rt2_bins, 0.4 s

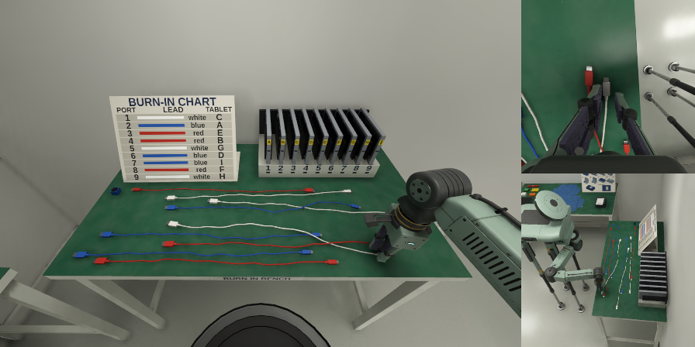R 491 -318 831, 0 0 -100, -98 18 0, 19. Base. Head 0 43. Camera 239 0 1352, 73 0 -69, 0 -100 0

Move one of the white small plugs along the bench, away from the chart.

0 128 128 119 128 128 128 214 128 128 128 128 128
